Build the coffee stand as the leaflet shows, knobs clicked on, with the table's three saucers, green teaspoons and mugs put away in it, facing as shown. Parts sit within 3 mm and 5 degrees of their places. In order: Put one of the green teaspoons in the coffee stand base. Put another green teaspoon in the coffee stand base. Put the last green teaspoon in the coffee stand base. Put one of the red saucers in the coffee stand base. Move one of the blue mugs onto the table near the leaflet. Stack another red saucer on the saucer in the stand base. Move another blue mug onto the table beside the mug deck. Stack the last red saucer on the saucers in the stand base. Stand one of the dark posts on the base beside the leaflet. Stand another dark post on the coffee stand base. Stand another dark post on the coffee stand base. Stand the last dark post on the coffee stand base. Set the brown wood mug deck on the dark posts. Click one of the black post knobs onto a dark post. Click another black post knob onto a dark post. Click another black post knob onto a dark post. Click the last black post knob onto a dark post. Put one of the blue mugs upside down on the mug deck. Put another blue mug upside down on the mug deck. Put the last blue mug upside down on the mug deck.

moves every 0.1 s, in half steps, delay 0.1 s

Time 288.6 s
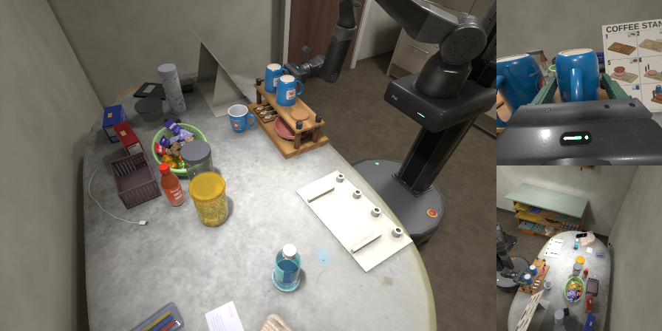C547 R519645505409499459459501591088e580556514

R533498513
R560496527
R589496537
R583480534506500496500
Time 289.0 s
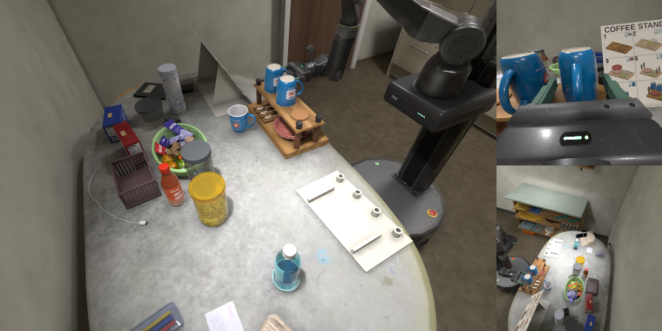C547 R529645509409500459459500591088e585555523

R552446518513500491500
R514424497523502484500
R483420485534506477500
R460422477538510475500
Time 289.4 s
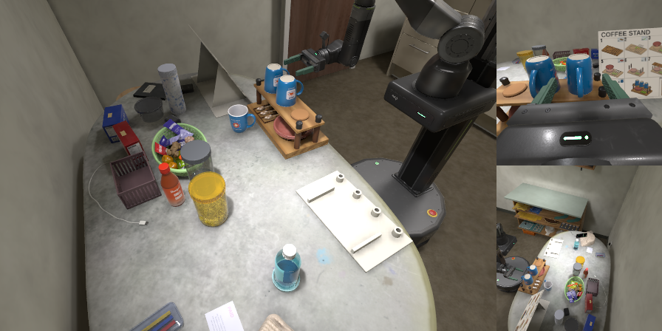C547 R537634512409514461460492591088e598532517

R450424474534512473500
R444434472528516472518
R444448472522520472500
R445466470516524471500
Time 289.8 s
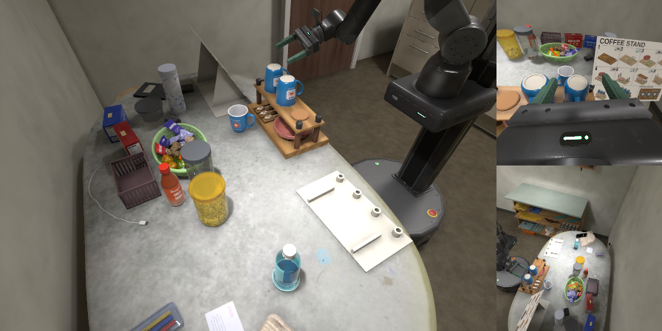C547 R525618507411540477466478591088e613513495

R445480470511526467500
R445492470505528465500
R447500470501530464500
R449506470499532462500
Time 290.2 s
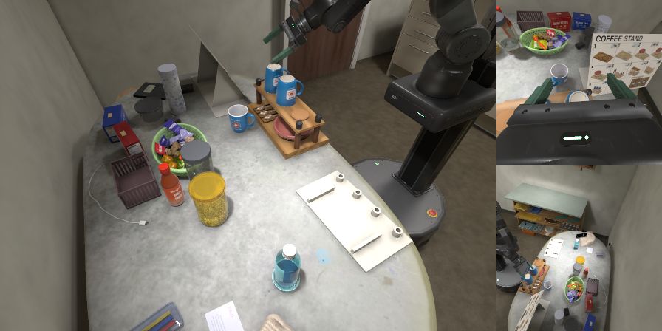C547 R512615500421562497480479596106e615510482

R451514470495532462500
R453522470493532460500
R455530469491532461500
R459538469489532461500
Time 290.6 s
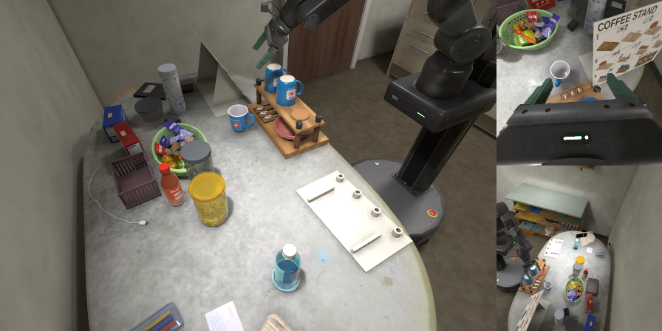C547 R501619493444582510499487599106e605517474

R461546469487528461500
R466554473487524463500
R470564474487522465500
R476564476485520465500
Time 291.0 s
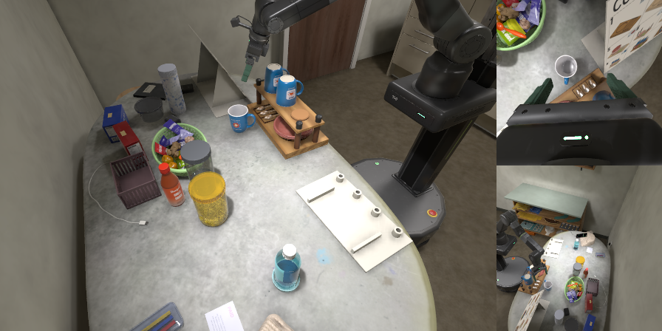C547 R492630487472595510517494598106e588534471

R482560477485518467500
R482562481488514473500
R478572480490510479500
R481570483493508487500
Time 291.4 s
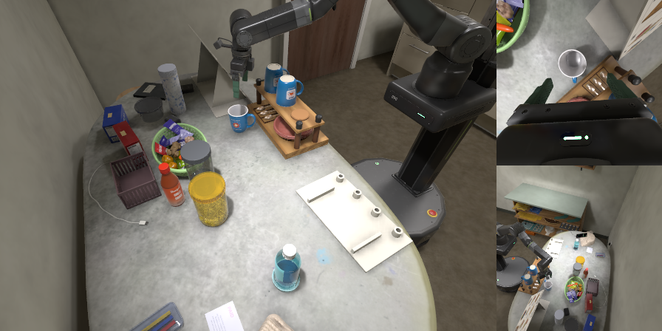C547 R487645482496600502528499596106e574556471

R489558489
R498534494
R502512498
R502500500
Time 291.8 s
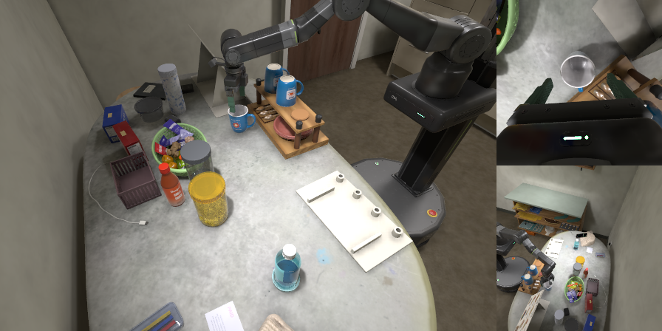C547 R484656480500600500531500595106e570564470

hold
hold
R502520498500496500500
R500542496500494500500
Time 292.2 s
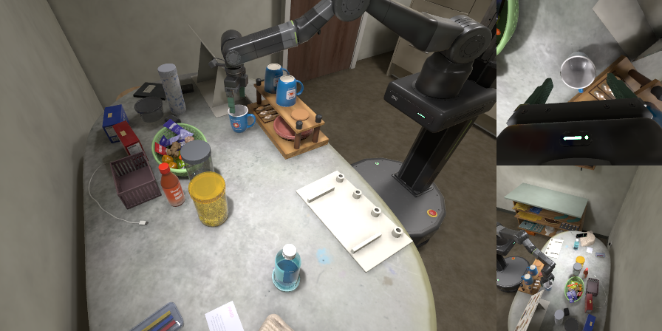C547 R484658480500600500530500596106e570565470

R500556496500494500500
R502556496
R502546498
R502532500
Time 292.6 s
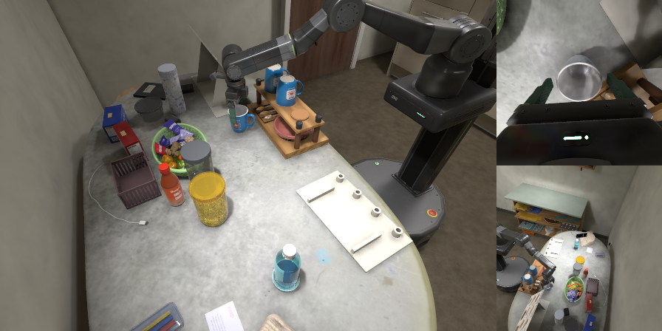C547 R484670479500600500527500596106e568573470

R502514500
hold
hold
R504498500500498500460
R504498500500498500460
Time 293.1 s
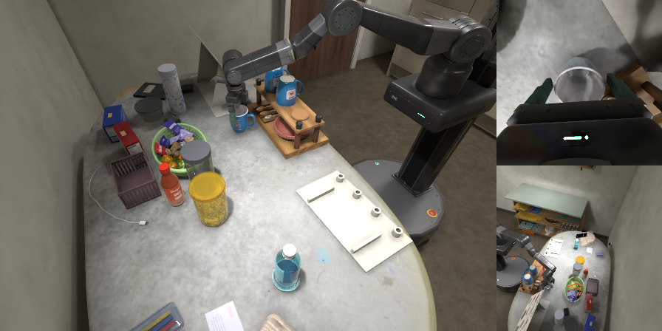C547 R484672479500600500527500596106e567574470

R502498500500500500460
R502498500500500500460
R502498500500500502460
R502498498500500502490
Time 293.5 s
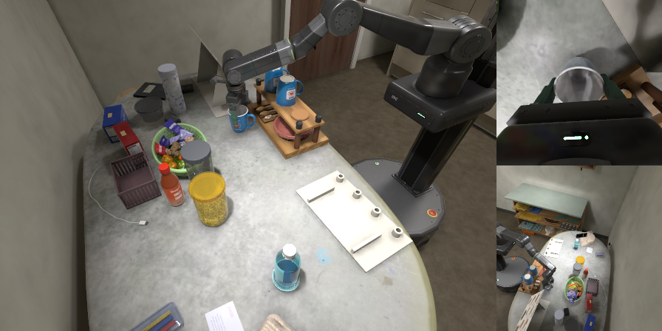C547 R484672479500600500526500596081e567574470

R502498498500500500490
R502498498500500500490
hold
hold
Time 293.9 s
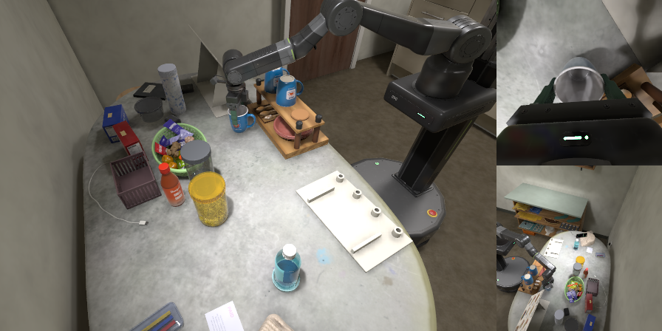C547 R484672479500600500526500596081e567574470

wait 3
R504482500
R504460500
R505432508500498500500
R507412515500494500500
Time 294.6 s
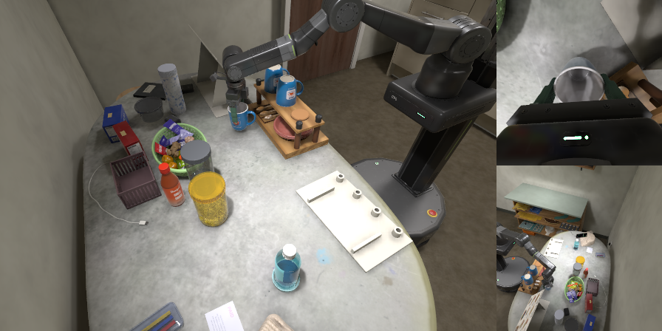C547 R484665480500600500526500597081e569569470

R510396523500490500500
R512386529500488500500
R515380535500486500500
R517380537500486500500
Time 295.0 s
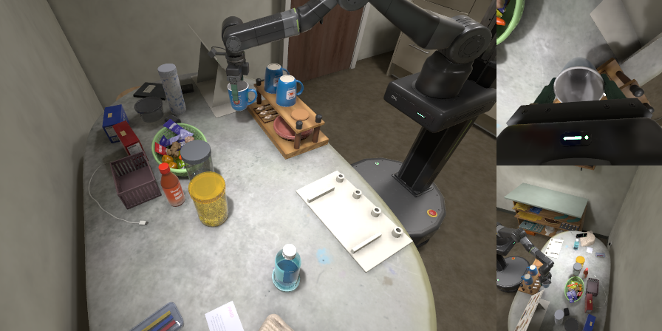C547 R486641486500600500517500599081e574555474

R517384541500484500500
R520390551500480500500
R525400564500474500500
R530414578500468500500
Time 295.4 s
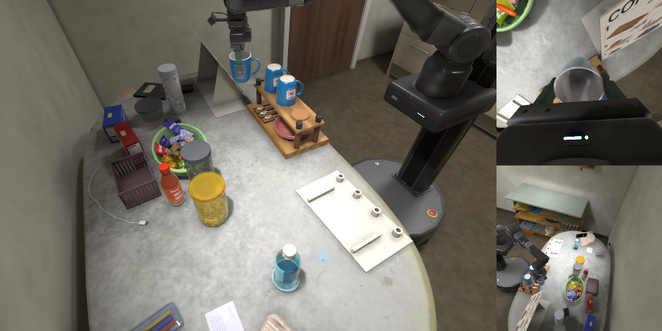C547 R490617498500600500501500600081e581543480

R535440593500462500500
R538470603502458500500
R540508605502458500500
R538538599500460500500
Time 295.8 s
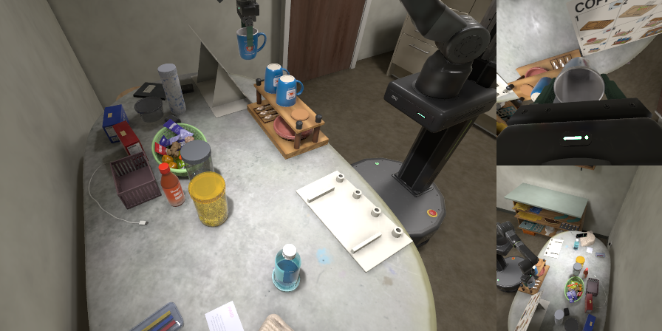C547 R498611520500600500470500595081e585538491

R533568584500466500500
R527588568500472500500
R522600554502478500500
R520606545502482500500
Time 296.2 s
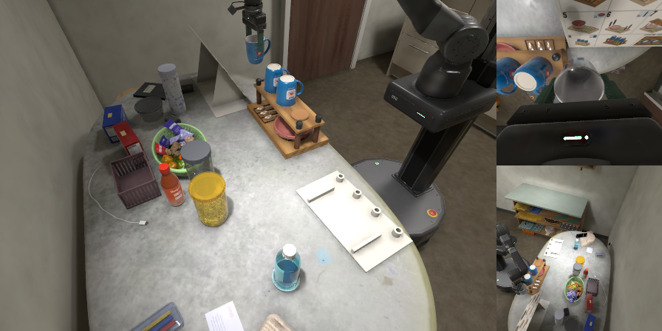C547 R504630537500600500449500586081e584542500

R517610537500484500500
R517610535500486500500
R514610531500488502500
R512604525500490502500
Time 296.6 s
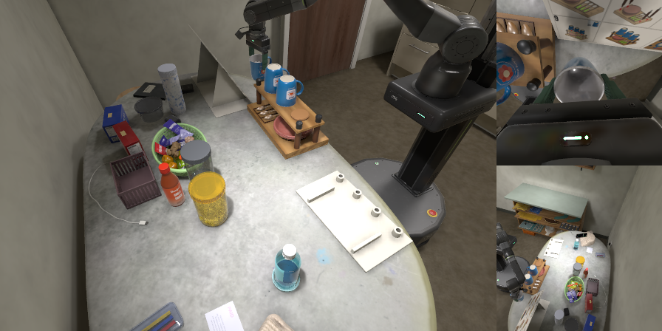C547 R507655545500600500440500580081e579553506

R509584517500492500500
R507560509
R504536504502498500500
R502520500
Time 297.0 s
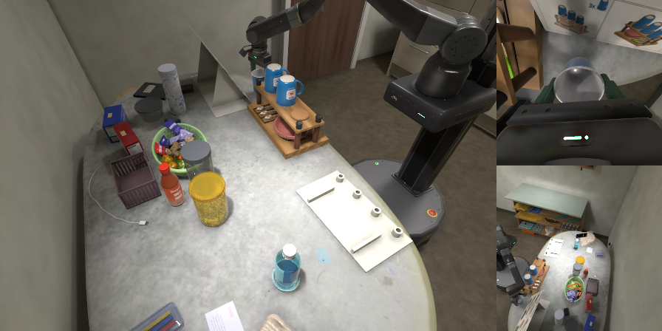C547 R508671548500600500437500577081e576562509

R502508498
hold
hold
R504498500500500500519
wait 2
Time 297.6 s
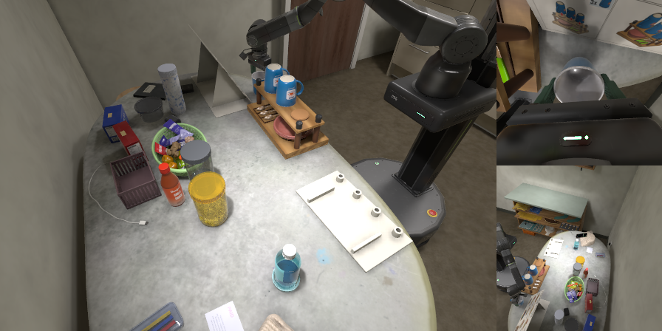C547 R508672548500600500436500577081e575563509

hold
hold
hold
R502484498
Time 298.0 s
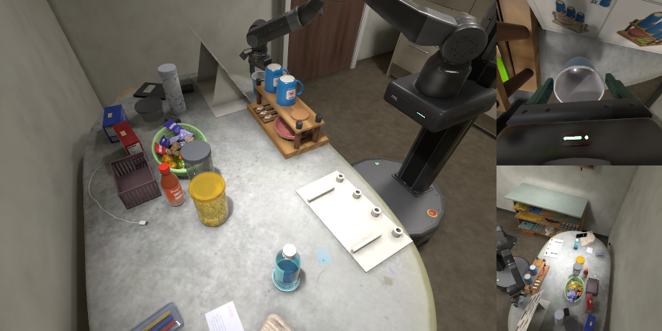C547 R508672548500600500436500577100e575563509

R502460498
R504434502502496502500
R510414505506488506500
R513420509515476509500
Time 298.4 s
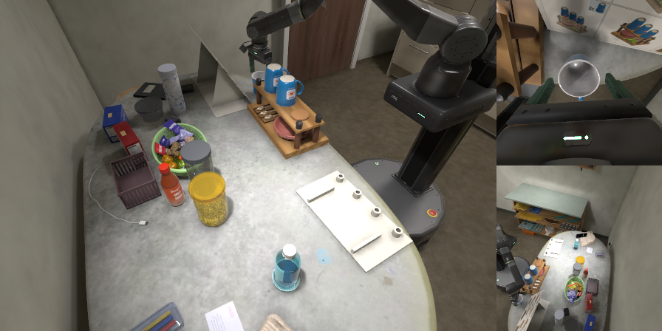C547 R509659548498600502433497574100e579553507

R511448511523460512500
R511474511529448514500
R511480511531444516500
R513480511529444516500
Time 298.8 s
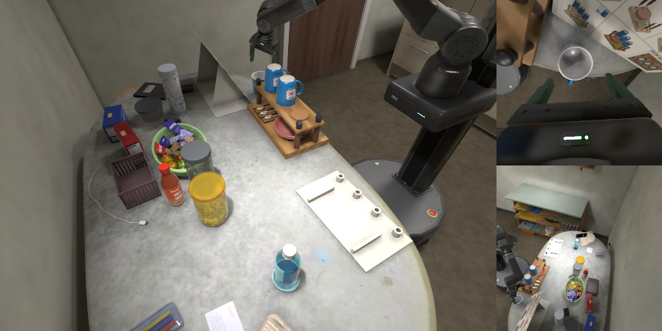C547 R511651551484597519413477543100e586540503

R515482511527444514500
R515484511527444512504
R515486511529444512500
R515490509527444512500
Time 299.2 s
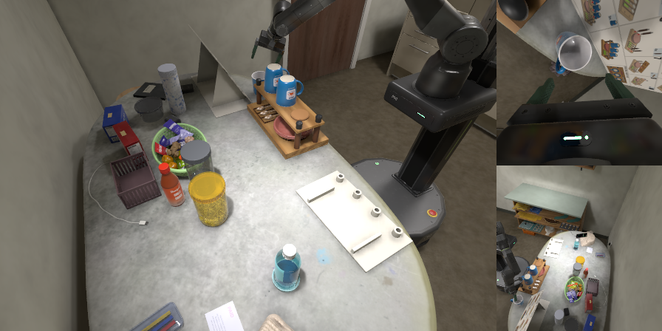C547 R513648553464589528407464496100e592533503

R515490507527444512500
R515492507527444514500
R514492505525442514500
R514494505525442516500
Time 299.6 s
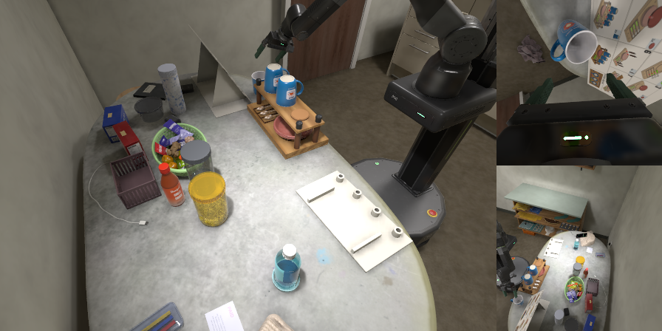C547 R516647555444579525423461450104e597529508

R516496505526444518500
R516500505524446520500
R518504503524446522500
R518508503524446524500
